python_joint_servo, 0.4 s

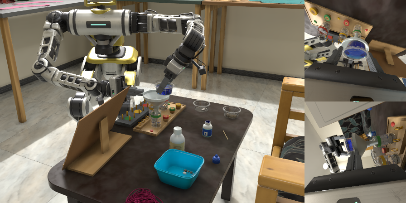R joints 54 3 -78 73 6 7 138, 485 234 141, 31 95 3, -1 4 -100, 0. L joints 97 49 -100 55 126 -96 -102, 516 326 178, -15 -48 -86, 95 -31 0, 72. Torso joints 33. Base. Camera 1608 360 586, -92 -7 -39, -7 100 -1
right.servo_j([0.936, 0.060, -1.368, 1.272, 0.099, 0.123, 2.415])
right.gripper.move(0.000)
left.servo_j([1.698, 0.852, -1.744, 0.952, 2.205, -1.668, -1.772])
left.gripper.move(0.072)
torso.move(0.033)
base.move(0.000, 0.000, 0.000)

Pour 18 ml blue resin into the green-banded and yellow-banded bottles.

left.servo_j([1.697, 0.853, -1.743, 0.955, 2.204, -1.665, -1.771])
left.gripper.move(0.068)
base.move(0.000, 0.000, 0.001)
